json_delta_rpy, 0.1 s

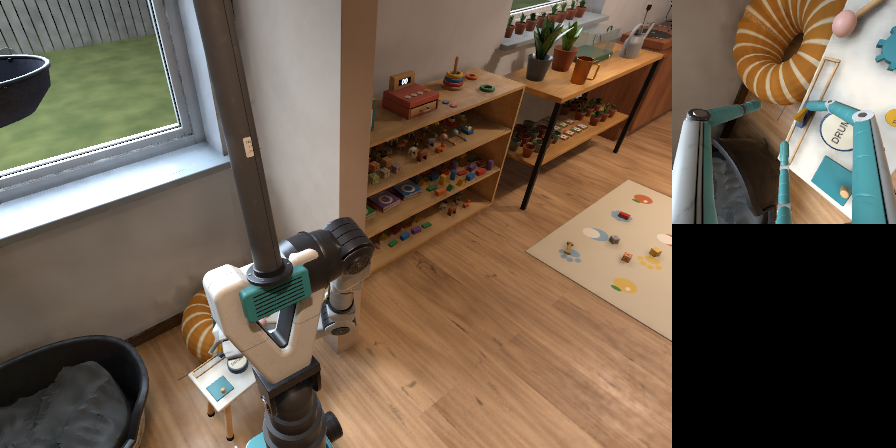R 577 15 368, 58 3 -82, -82 -3 -58, 79, tips 0 -46 200, 39 23 200, -39 24 200. Base. Camera -498 201 1726, 65 -43 -63, -55 -84 0

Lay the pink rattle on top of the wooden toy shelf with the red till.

{"arm": {"position": {"x": 2.8, "y": -16.5, "z": -2.3}, "rotation": {"roll": 0.3, "pitch": -0.1, "yaw": -4.0}, "index": {"index_x": -0.7, "index_y": -1.4, "index_z": -0.3}}}
